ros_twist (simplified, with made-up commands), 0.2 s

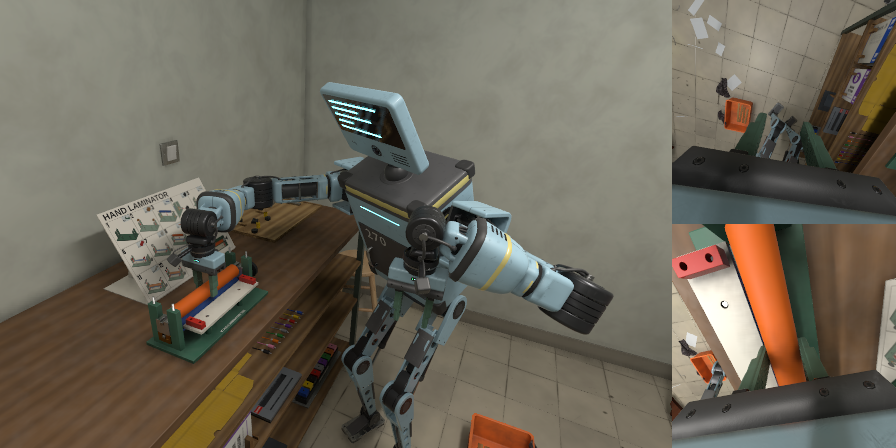R 635 -181 90, -1 0 -100, 49 -87 -1, 39. L 380 338 221, 0 0 -100, 51 -86 0, 48. Base. Camera 927 744 719, -57 -71 -41, -79 61 5

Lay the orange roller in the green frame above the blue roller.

right_twist: {linear: {x: 0.000, y: 0.000, z: -0.002}, angular: {x: 0.00, y: 0.00, z: 0.00}}
right_gripper: {position: 0.029}
left_twist: {linear: {x: 0.000, y: 0.000, z: 0.000}, angular: {x: 0.00, y: 0.00, z: 0.00}}
left_gripper: {position: 0.048}
cmd_vel: {linear: {x: 0.000, y: 0.000}, angular: {z: 0.00}}
